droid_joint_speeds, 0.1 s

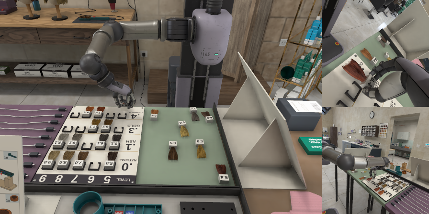R joints 106 88 70 89 -52 -86 -91, 387 -364 927, -1 1 -100, 1 100 1, 23, tips 13 21 104, 20 56 105, 5 56 105, -8 35 50. Torso joints 751. Base. Camera 1108 -225 1433, -82 0 -58, -1 100 1

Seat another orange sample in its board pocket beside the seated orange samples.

[-0.04, -0.09, -0.09, -0.36, 0.06, -0.07, -0.29, 0.91, 0.000, 0.000, 0.000, 0.000, 0.000, 0.000, 0.000, 0.000, 0.000, 0.000, 0.000, 0.000, 0.000, 0.000, 0.000, 0.00]
